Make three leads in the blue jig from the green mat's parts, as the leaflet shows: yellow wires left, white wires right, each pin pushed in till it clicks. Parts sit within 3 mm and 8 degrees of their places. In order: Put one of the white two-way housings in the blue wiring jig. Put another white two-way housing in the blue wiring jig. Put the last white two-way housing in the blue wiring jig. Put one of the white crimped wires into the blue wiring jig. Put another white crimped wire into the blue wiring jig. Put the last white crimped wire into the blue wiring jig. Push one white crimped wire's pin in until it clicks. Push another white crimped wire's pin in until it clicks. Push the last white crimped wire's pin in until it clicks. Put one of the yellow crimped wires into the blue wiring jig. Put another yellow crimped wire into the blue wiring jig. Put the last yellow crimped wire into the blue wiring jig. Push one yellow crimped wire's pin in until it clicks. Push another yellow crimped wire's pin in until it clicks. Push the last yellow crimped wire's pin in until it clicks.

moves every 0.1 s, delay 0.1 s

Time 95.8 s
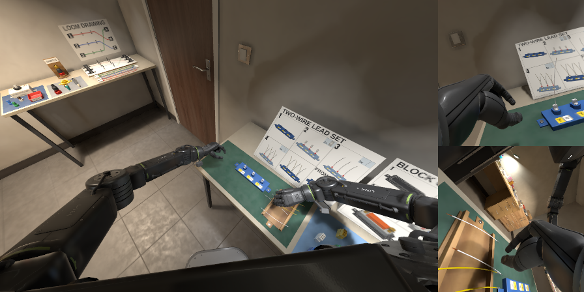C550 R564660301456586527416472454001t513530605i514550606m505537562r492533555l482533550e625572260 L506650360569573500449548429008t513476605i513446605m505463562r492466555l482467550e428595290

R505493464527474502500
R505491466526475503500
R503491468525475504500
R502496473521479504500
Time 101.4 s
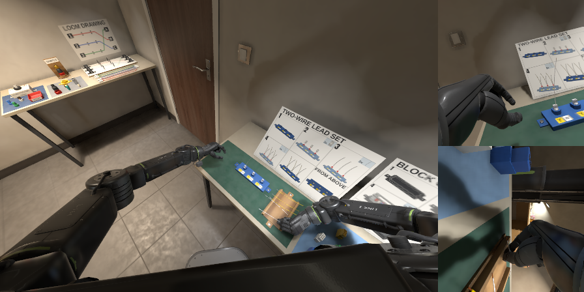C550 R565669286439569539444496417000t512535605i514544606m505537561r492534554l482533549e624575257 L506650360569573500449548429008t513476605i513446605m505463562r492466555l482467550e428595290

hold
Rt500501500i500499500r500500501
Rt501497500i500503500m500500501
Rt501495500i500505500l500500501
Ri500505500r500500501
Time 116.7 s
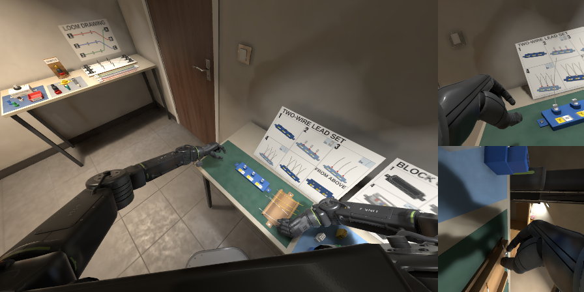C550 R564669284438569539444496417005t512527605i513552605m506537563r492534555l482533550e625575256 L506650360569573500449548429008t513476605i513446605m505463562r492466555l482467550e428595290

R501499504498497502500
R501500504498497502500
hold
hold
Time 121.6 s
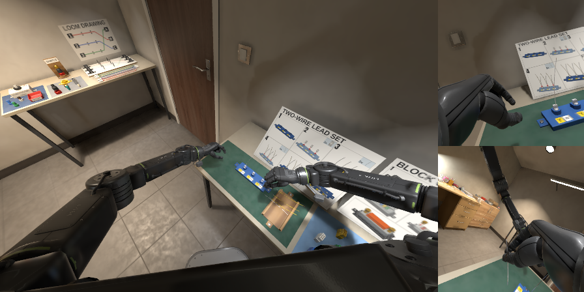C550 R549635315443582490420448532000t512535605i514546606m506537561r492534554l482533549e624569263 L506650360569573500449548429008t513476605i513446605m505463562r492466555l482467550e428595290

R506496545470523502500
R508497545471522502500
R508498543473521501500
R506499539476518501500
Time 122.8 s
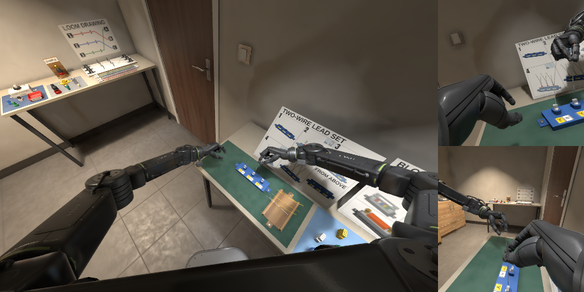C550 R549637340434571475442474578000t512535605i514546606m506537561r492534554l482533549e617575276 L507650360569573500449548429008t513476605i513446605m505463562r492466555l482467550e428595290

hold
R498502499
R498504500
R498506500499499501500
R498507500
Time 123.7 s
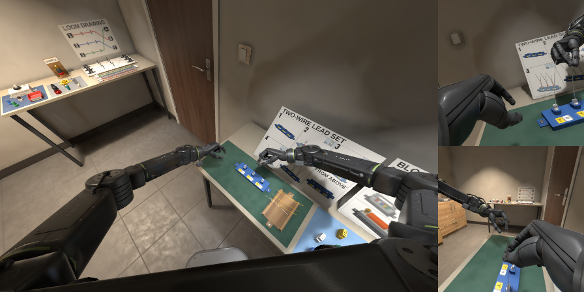C550 R548640340434570473442474577000t512535605i514546606m506537561r492534554l482533549e615578277 L507650360569573500449548429008t513476605i513446605m505463562r492466555l482467550e428595290

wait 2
R500500499
R500501499499501500500
R500503499
R500504499
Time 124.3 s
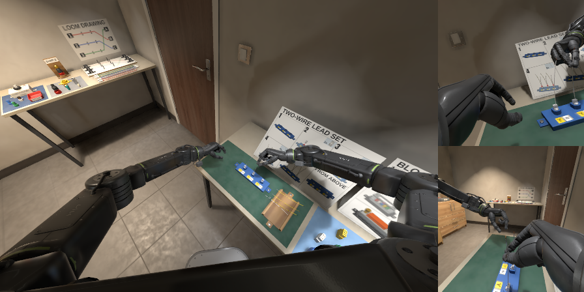C550 R548641340434570473443475578000t512535605i514546606m506537561r492534554l482533549e615578277 L506650360569573500449548429008t513476605i513446605m505463562r492466555l482467550e428595290

R499505499
R499505499
R499505499
R499505499
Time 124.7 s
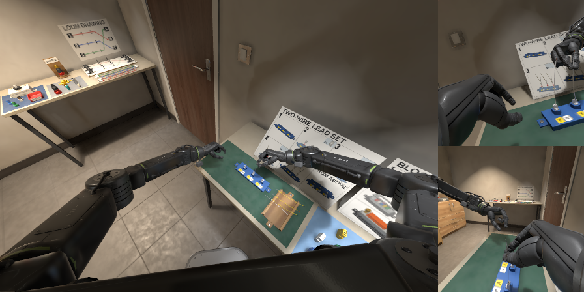C550 R548643341433570473443475578000t512535605i514546606m506537561r492534554l482533549e615579278 L506650360569573500449548429008t513476605i513446605m505463562r492466555l482467550e428595290

hold
hold
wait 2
Rt500501500i500499500
Rt499500500i500499500
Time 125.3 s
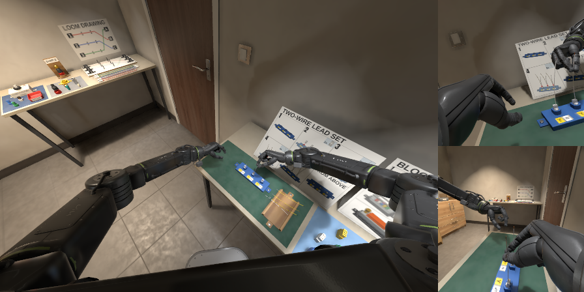C550 R548644341433570473443475578000t512535605i514546606m506537561r492534554l482533549e614580278 L506650360569573500449548429008t513476605i513446605m505463562r492466555l482467550e428595290

Rt500499500i500501500
Rt500498500i500502500
Rt501497500i500503500
Rt500497500i499503500
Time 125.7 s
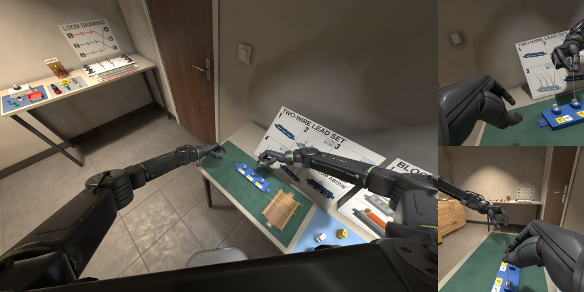C550 R548644341433570473443475578000t512533605i514547606m506537561r492534554l482533549e614580278 L506650360569573500449548429008t513476605i513446605m505463562r492466555l482467550e428595290

Rt500494500i499505500m500500501r500500501
Ri499503500l500500501
hold
hold
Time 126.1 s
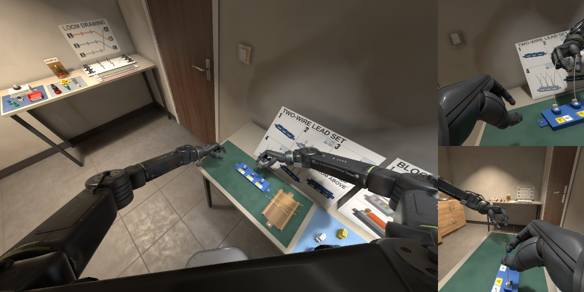C550 R548644341433570473443475578004t512528605i513551606m506537562r492534555l482533550e614580278 L506650360569573500449548429008t513476605i513446605m505463562r492466555l482467550e428595290

Rl501500500
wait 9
R504494500
R512485503
R513476494506496499500
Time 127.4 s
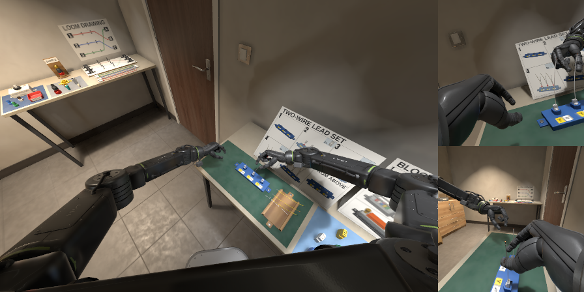C550 R549642341433570473443475578005t512527605i513551606m506537562r492534555l482533550e615579278 L507650360569573500449548429008t513476605i513446605m505463562r492466555l482467550e428595290

R504470476515490497500
R493467455524484495500
R484466441529480493500
R481468435532478493500
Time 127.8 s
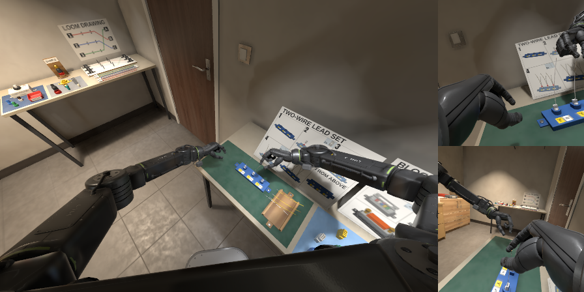C550 R549633331440577480432464564005t512527605i513551606m506537562r492534555l482533550e621571270 L506650360569573500449548429008t513476605i513446605m505463562r492466555l482467550e428595290

R482473436533477493500
R486479440533477494500
R492486445533476494500
R498494451533476493500
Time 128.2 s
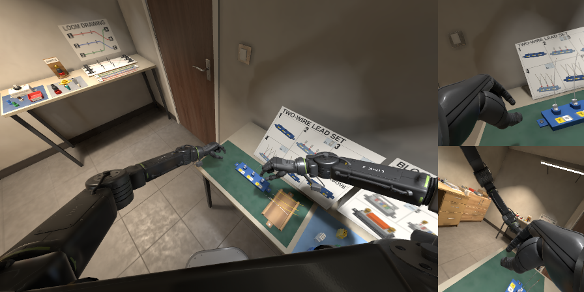C550 R545627314450586496417453531005t512527605i513551606m506537562r492534555l482533550e627562261 L507650360569573500449548429008t513476605i513446605m505463562r492466555l482467550e428595290

R504501456533476493500
R509509461533476493500
R515516466533476493500
R521523472533477493500
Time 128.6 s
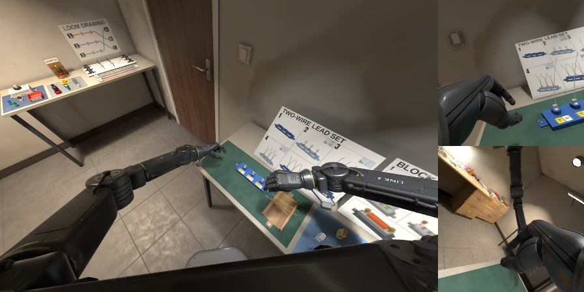C550 R548628302455588515411456493005t512527605i513551606m506537562r492534555l482533550e628557255 L506650360569573500449548429008t513476605i513446605m505463562r492466555l482467550e428595290

R528531478533477493500
R534538484533477493500
R540545490533477493500
R542549494533477493500
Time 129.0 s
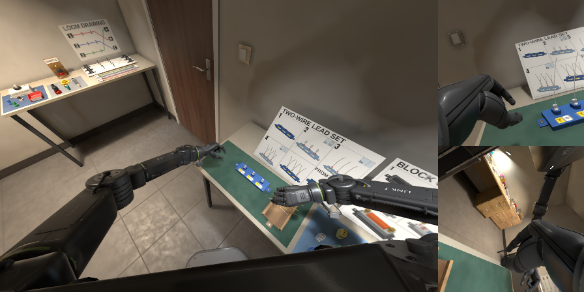C550 R557639297455582535414471458005t512527605i513551606m506537562r492534555l482533550e629556254 L506650360569573500449548429008t513476605i513446605m505463562r492466555l482467550e428595290

R543550496532479493500
R536548497527482493500
R527546498519487495500
R515541499512492496500
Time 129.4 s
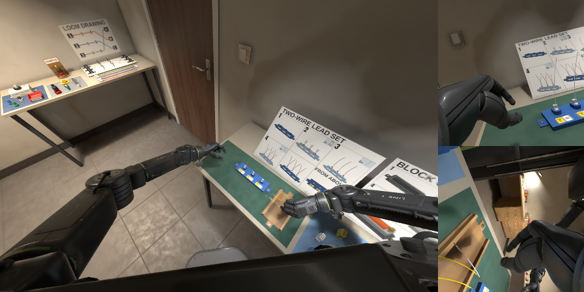C550 R568652297451573548423490437005t512527605i513551606m506537562r492534555l482533550e628560255 L506650360569573500449548429008t513476605i513446605m505463562r492466555l482467550e428595290

R507534499
R502524499
hold
hold
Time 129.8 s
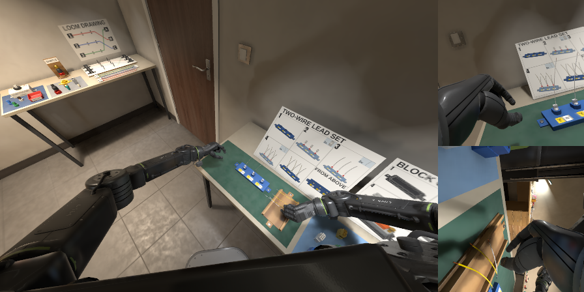C550 R571663297450570551426496433005t512527605i513551606m506537562r492534555l482533550e626568257 L506650360569573500449548429008t513476605i513446605m505463562r492466555l482467550e428595290

hold
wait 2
R499502500499500500500
R499505500
R499507499
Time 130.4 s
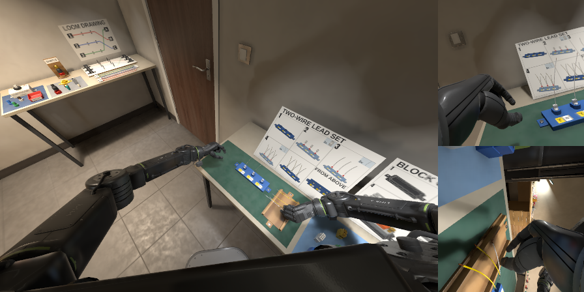C550 R571664297451571551426497433005t512527605i513551606m506537562r492534555l482533550e626569258 L506650360569573500449548429008t513476605i513446605m505463562r492466555l482467550e428595290

R500507499
R499506498
R498505498
R497503498
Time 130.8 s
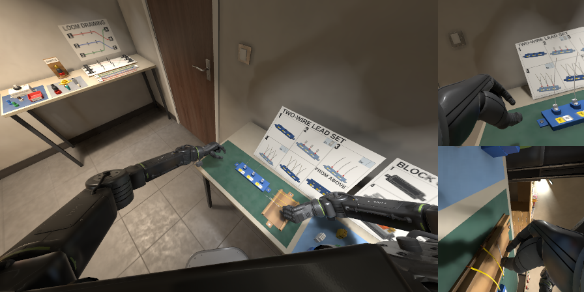C550 R571666297451571550426496433005t512527605i513551606m506537562r492534555l482533550e625571258 L506650360569573500449548429008t513476605i513446605m505463562r492466555l482467550e428595290

R497502497
hold
R498501497
R498501498
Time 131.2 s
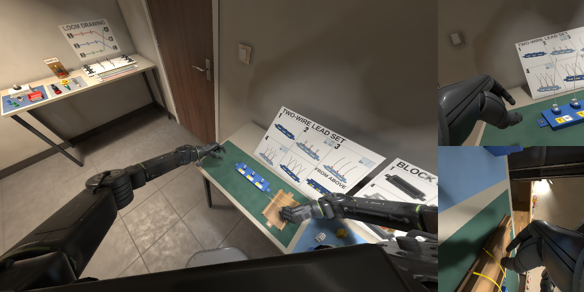C550 R571667297451571550426496433005t512527605i513551606m506537562r492534555l482533550e625572258 L506650360569573500449548429008t513476605i513446605m505463562r492466555l482467550e428595290

R498502498
R498502498
R498502498
R498501497
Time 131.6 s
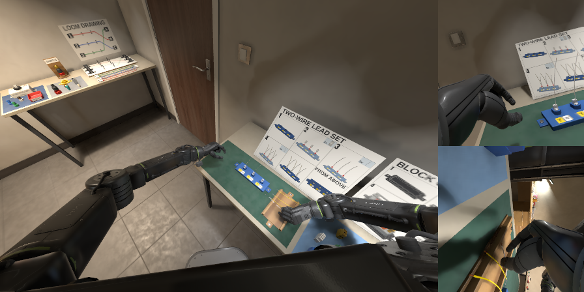C550 R570668296451571550426496433005t512527605i513551606m506537562r492534555l482533550e625572258 L506650360569573500449548429008t513476605i513446605m505463562r492466555l482467550e428595290

R497501497
hold
hold
hold
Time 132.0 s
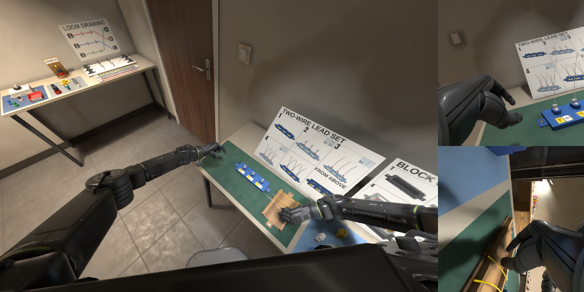C550 R570668296451571551426496433005t512527605i513551606m506537562r492534555l482533550e625572258 L506650360569573500449548429008t513476605i513446605m505463562r492466555l482467550e428595290

hold
hold
R501499500
R502499501
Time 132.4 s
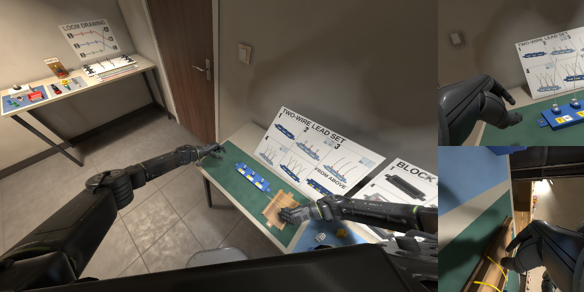C550 R570668296451571550426496433005t512527605i513551606m506537562r492534555l482533550e625573258 L506650360569573500449548429008t513476605i513446605m505463562r492466555l482467550e428595290

hold
hold
hold
hold
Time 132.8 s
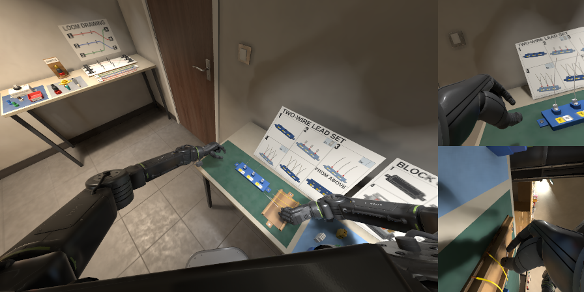C550 R570668296451571550426496433005t512527605i513551606m506537562r492534555l482533550e625572258 L506650360569573500449548429008t513476605i513446605m505463562r492466555l482467550e428595290

R499498500497501498500t500503500i500498500
R498498501493502495500
R497497503488503492500
R496497504485503490500
R496497505484504489500
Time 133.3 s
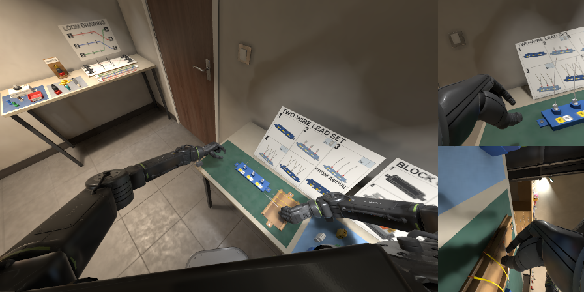C550 R570668297454575547425495434001t512529605i513550606m506537562r492534555l482533550e625572259 L506650360569573500449548429008t513476605i513446605m505463562r492466555l482467550e428595290

R496497505483504489500
R496497505483505489500
R496497505483505489500
R496497504485504490500e495500515
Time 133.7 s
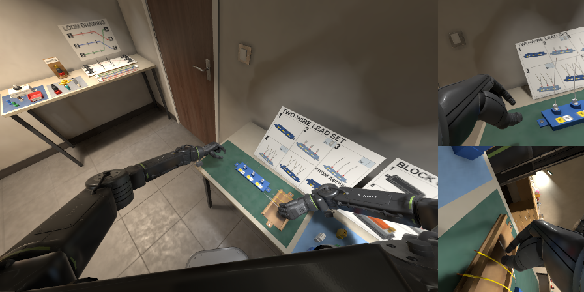C550 R569668298467589532421492439001t512529605i513550606m506537562r492534555l482533550e624571262 L506650360569573500449548429008t513476605i513446605m505463562r492466555l482467550e428595290

R497498504488503492500
R498498502492502495500
R499499501
hold
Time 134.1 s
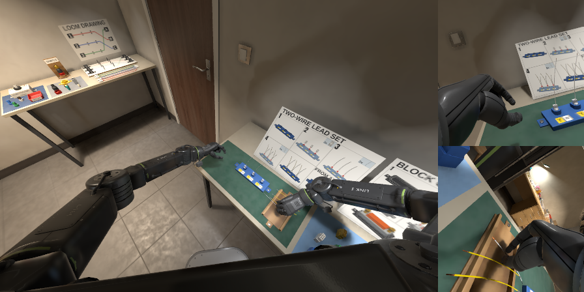C550 R569668299475594522418491443001t512529605i513550606m506537562r492534555l482533550e623571266 L506650360569573500449548429008t513476605i513446605m505463562r492466555l482467550e429595290

hold
hold
Rt501504500i501495500
Rt500506499i501493499
Rt500506500i501493499
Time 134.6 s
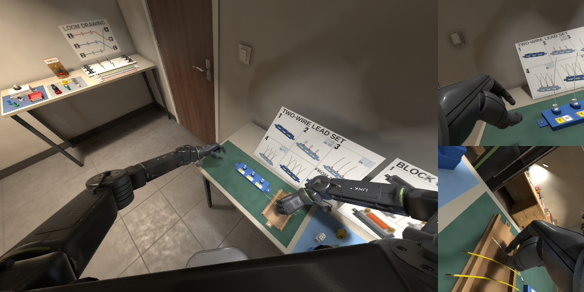C550 R569668299475595521418491443000t512530605i513549606m506537562r492534555l482533550e623571266 L506650360569573500449548429008t513476605i513446605m505463562r492466555l482467550e428595290

Rt500502499
Rr500500499
Rm500500499l500500499
hold
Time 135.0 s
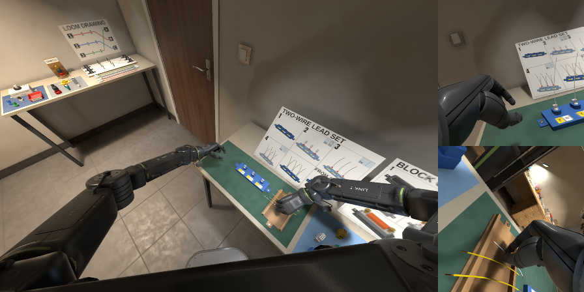C550 R569668299475595521418491443000t512533605i514544606m506537562r492534555l482533550e623571266 L506650360569573500449548429008t513476605i513446605m505463562r492466555l482467550e428595290

hold
R499497499
R499495498
R499493497503498498500
R499492495505497496500
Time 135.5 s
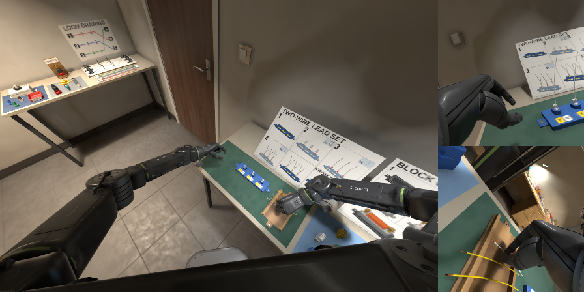C550 R569667299475595521418491443000t512533604i514544606m506537561r492534554l482533549e623570265 L506650360569573500449548429008t513476605i513446605m505463562r492466555l482467550e428595290

R499493492509496494500
R499494490511495493500
R499496489512494492500
R499496489512493492500
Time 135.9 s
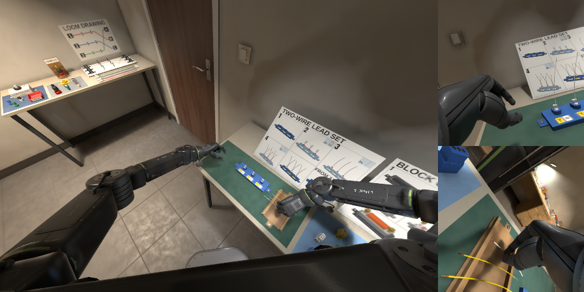C550 R569665297480594528421501439000t512533604i514544606m506537561r492534554l482533549e625567263 L506650360569573500449548429008t513476605i513446605m505463562r492466555l482467550e428595290

R499497489512493492500
R499498488513493492500
R499500488513493491500
R499501488513493491500
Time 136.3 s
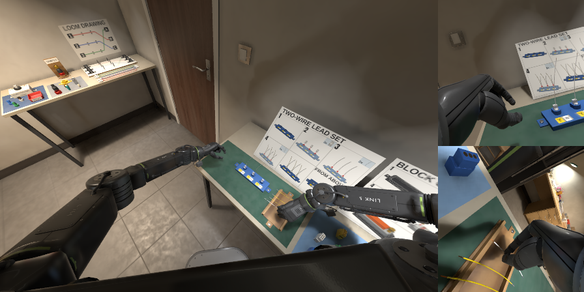C550 R569665294486591539426516435000t512533604i514544606m506537561r492534554l482533549e626564260 L506650360569573500449548429008t513476605i513446605m505463562r492466555l482467550e429595290

R499502489513494491500
R499502489513494492500
R499503489512494492500
R499503490511494493500
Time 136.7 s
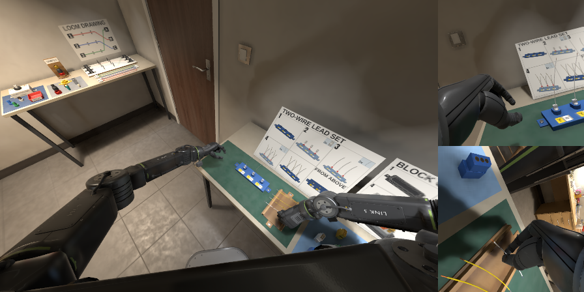C550 R569665292491587549432530433000t512533604i514544606m506537561r492534554l482533549e627564259 L506650360569573500449548429008t513476605i513446605m505463562r492466555l482467550e429595290

R499504493
R499505496
hold
R499502499
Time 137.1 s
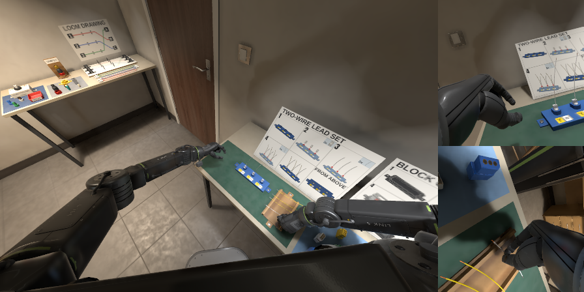C550 R570667290493582557438541433000t512533604i514544606m506537561r492534554l482533549e627564258 L506650360569573500449548429008t513476605i513446605m505463562r492466555l482467550e429595290

hold
hold
hold
R499501499
R499502499
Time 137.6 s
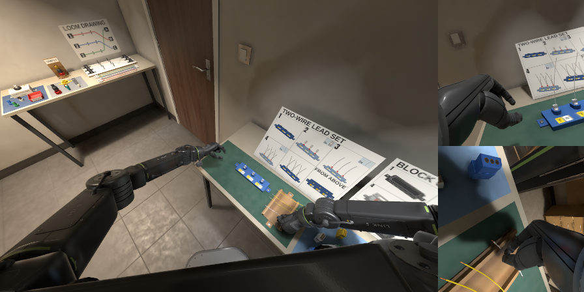C550 R569667290493582557438541433000t512533604i514544606m506537561r492534554l482533549e627565259 L506650360569573500449548429008t513476605i513446605m505463562r492466555l482467550e429595290

R499503499
R499503499
hold
hold
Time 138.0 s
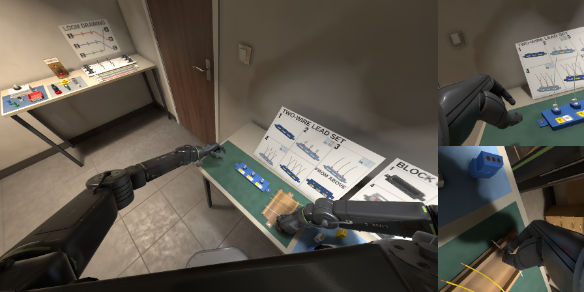C550 R569668290493582557438541433000t512533604i514544606m506537561r492534554l482533549e627565259 L506650360569573500449548429008t513476605i513446605m505463562r492466555l482467550e429595290

hold
hold
Rt501501500i500499500
Rt501500500i500501500
Rt500499500
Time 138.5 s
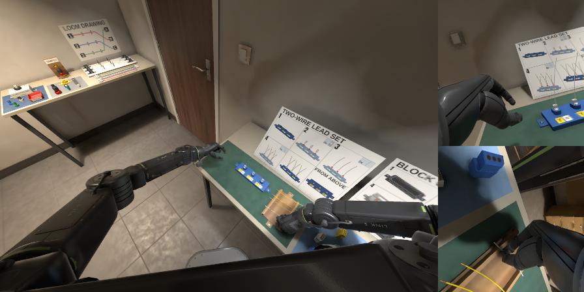C550 R569669290493582557438541433000t512533604i514544606m506537561r492534554l482533549e626565259 L506650360569573500449548429008t513476605i513446605m505463562r492466555l482467550e429595290

Rt500498500i500502501
Rt499498500i499504501
Rt500498500i499505501
Rt500496500i499508500m500500501
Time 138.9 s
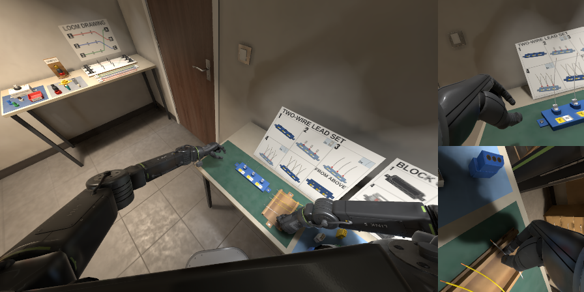C550 R569669290493582557438541433000t512530605i514545606m506537561r492534554l482533549e626565259 L506650360569573500449548429008t513476605i513446605m505463562r492466555l482467550e429595290

Rt500498500r500500501l500500501
Ri499507499
hold
Ri499505500
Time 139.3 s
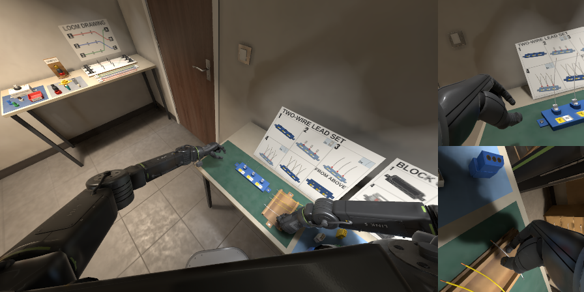C550 R569668290493582557438541433004t512527605i513550605m506537562r492534555l482533550e626565259 L506650360569573500449548429008t513476605i513446605m505463562r492466555l482467550e429595290

hold
hold
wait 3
R499500499497498503500
R500500500494497506500
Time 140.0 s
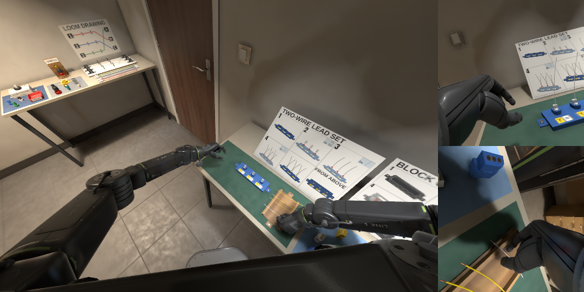C550 R569668290493582557438541433004t512527605i513552604m506537562r492534555l482533550e626565259 L506650360569573500449548429008t513476605i513446605m505463562r492466555l482467550e429595290

R500500501490495510500i499503502
R500499502488494513500
R500499503486493516500
R499499504486493517500
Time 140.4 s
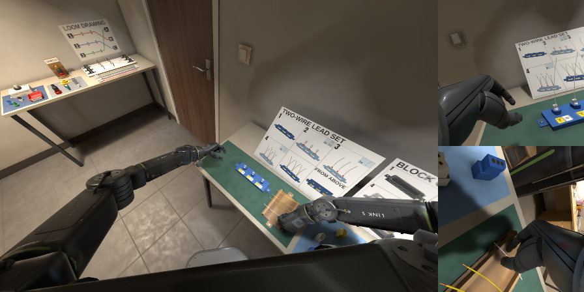C550 R570669290482586547438527426004t512527605i513551606m506537562r492534555l482533550e626565260 L507650360569573500449548429008t513476605i513446605m505463562r492466555l482467550e429595290

R498499505486493518500
R498498505487493518500i500502500
R498499504493494519500
R499499502500496519500i500498499
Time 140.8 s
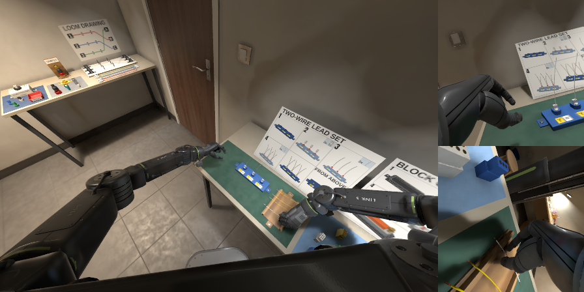C550 R569668290460587530442502419005t512527605i513554606m506537562r492534555l482533550e624569263 L506650360569573500449548429008t513476605i513446605m505463562r492466555l482467550e428595290

R500501499506499520500
R501502498510500519500
R502502498511501517500i500499500
R502502499510501513500
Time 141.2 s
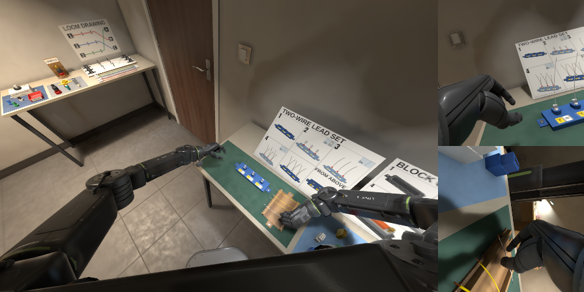C550 R569669291443574536443496418004t512527605i513552605m506537562r492534555l482533550e624572262 L506650360569573500449548429008t513476605i513446605m505463562r492466555l482467550e428595290

R501501499
hold
hold
hold
